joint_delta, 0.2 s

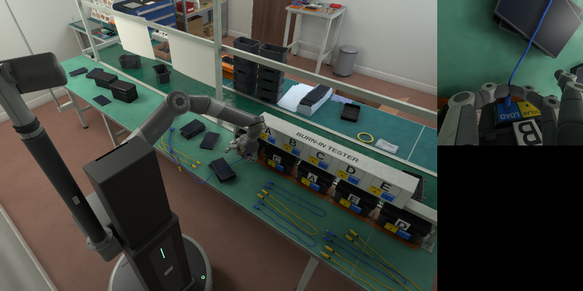R joints 82 64 -44 73 -99 -83 60, -65 -651 799, 25 -2 -97, 96 12 24, 0, tips 0 -14 159, 30 97 175, 0 7 161, -30 97 175. Torso joints 705. Base. Camera -714 204 1868, 52 -53 -68, -73 -68 -3

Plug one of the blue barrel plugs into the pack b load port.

R503509503484502500508500t500504498i500500500m500493496r500500500 B500500500
